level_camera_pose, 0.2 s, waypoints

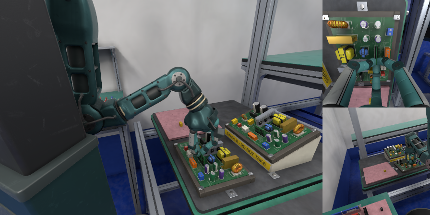R 103 332 395, -1 100 -2, -96 -1 27, 0, tips 0 -8 152, 7 4 152, -7 4 152. Base. Camera 334, -3 40 92, 100 6 0
R526583349499600498404499527000t500500500i500500500m500500500 B500500500

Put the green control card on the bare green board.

Rt500507496i491494495m508494495
